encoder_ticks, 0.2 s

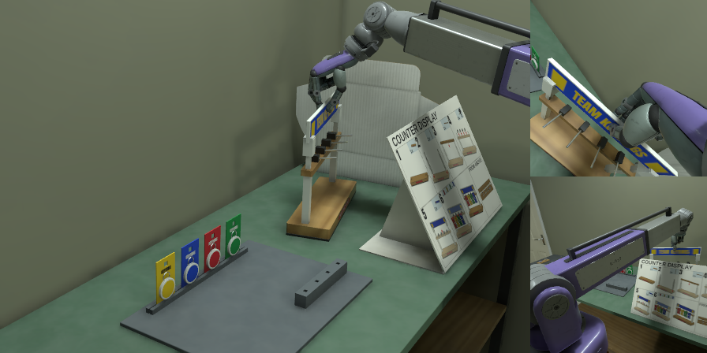R joints 18 98 208 26 -69 -43, 799 -151 265, 1 2 -100, 93 37 2, 4, tips 16 39 122, 23 59 122, 6 56 123, -8 29 64, -17 31 56. Torso joints 694. Base. Camera 79 1247 697, 50 -79 -36, -84 -54 2
2253,3158,208,2340,1261,1562,4,16,39,122,23,59,122,6,56,123,-8,29,64,-17,31,56,694,0,0,2048

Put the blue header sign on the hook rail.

2254,3151,207,2342,1267,1558,0,15,48,118,23,56,121,6,50,120,-8,29,62,-17,31,57,694,0,0,2048
